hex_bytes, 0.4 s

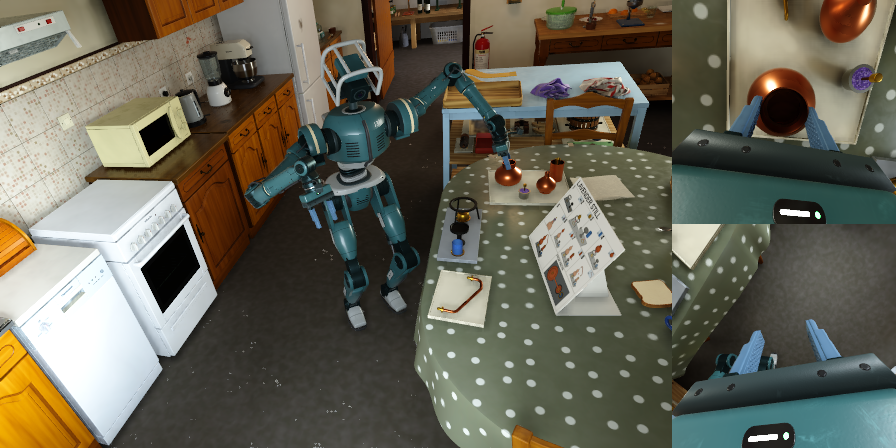R -159 877 1336, 22 93 -30, -81 0 -58, 60. L 658 1040 1882, 30 95 -11, -34 0 -94, 59. Base. Camera 1146, -8 56 83, 99 14 0

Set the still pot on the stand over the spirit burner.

80080080080080080075189E84C5FD7DD80D86E8DE800800800
